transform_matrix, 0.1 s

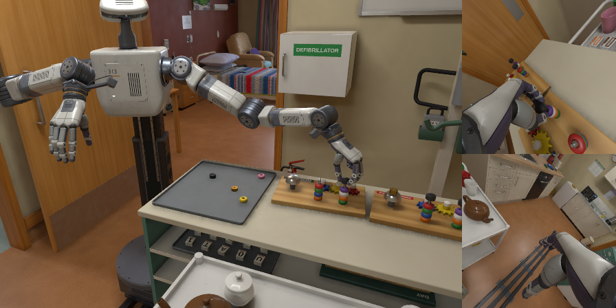R 625 20 298, 0 0 -100, 100 0 0, 96, tips 15 -12 123, 21 106 124, 4 106 125, -13 107 122, -28 104 102. L 452 820 116, -1 0 -100, -62 -79 1, 19, tips 17 -30 124, 24 -64 125, 6 -64 126, -10 -41 58, -21 -41 52. Base. Camera 1474 485 640, -92 -5 -39, -4 100 -2
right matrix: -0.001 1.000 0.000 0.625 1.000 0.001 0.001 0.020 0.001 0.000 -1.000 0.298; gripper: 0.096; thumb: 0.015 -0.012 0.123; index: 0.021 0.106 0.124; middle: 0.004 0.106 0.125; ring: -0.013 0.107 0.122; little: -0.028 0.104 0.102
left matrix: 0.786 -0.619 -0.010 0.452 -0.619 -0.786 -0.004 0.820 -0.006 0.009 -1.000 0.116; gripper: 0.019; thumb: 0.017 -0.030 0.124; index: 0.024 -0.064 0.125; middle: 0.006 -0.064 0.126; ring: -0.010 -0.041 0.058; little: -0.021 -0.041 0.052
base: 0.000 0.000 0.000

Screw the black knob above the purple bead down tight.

right matrix: 0.000 1.000 0.000 0.624 1.000 0.000 0.000 0.021 0.000 0.000 -1.000 0.298
left matrix: 0.478 -0.878 -0.002 0.451 -0.878 -0.478 -0.005 0.820 0.004 0.004 -1.000 0.116; gripper: 0.005; thumb: 0.016 -0.041 0.120; index: 0.022 -0.059 0.124; middle: 0.006 -0.057 0.123; ring: -0.010 -0.041 0.057; little: -0.021 -0.041 0.051
